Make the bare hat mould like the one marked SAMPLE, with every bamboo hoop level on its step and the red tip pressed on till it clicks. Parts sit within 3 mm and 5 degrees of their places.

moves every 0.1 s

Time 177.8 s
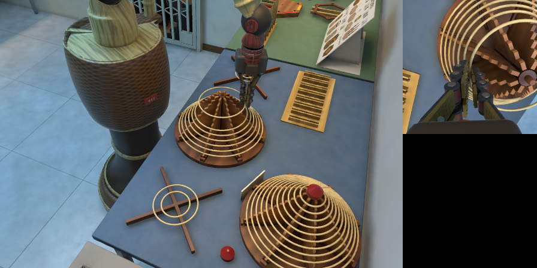C547 R536670444500600499400500502004e480516473

R498504499501498500500
R498508499501497500500
R498510499
R499509500500499500500
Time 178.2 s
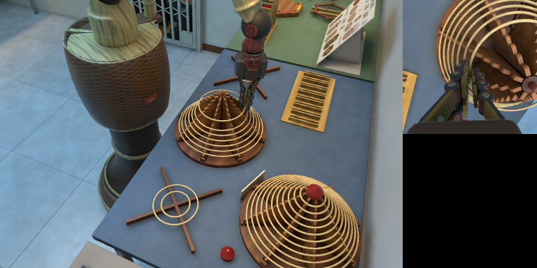C547 R536673444499600500400499499004e481518472

R498509500
R498508500
R498504500
R499500500
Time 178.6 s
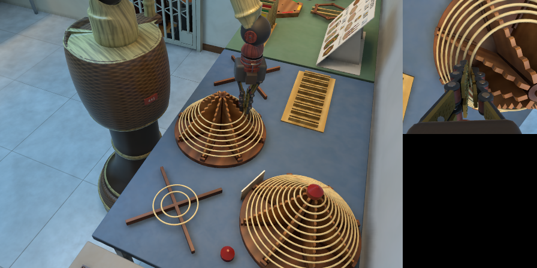C547 R535677444499600500400499498004e483520471

hold
hold
R498498500500500500510
R498498500500500500507
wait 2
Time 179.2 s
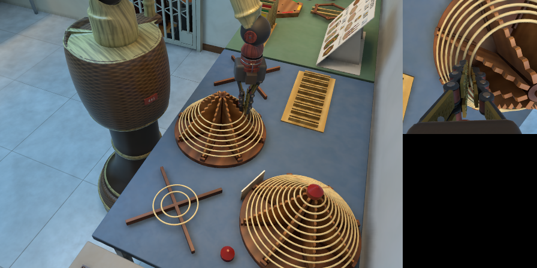C547 R535677444499600500400499498009e483520471

hold
hold
R499499500
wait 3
R499487501
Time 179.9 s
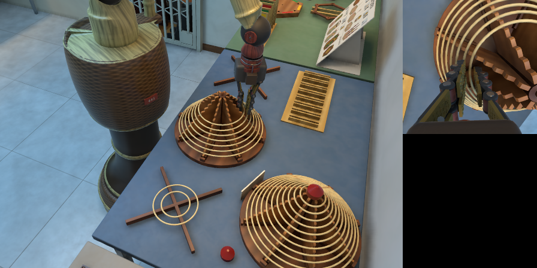C547 R535677444499600500400499498013e483520471

R498474500
R498460499
R496457497
R494464489
